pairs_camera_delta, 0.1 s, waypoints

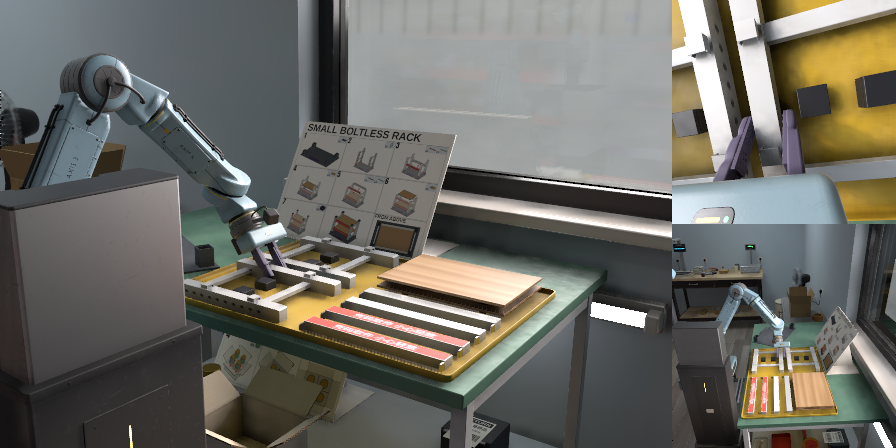R -132 94 1459, 46 88 -11, -58 21 -78, 32. Base. Camera 492, 0 -97 -26

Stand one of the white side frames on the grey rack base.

position x=+2 y=+4 z=-1 rotation rx=+0.1 ry=+0.6 rz=+0.1 grip=-17
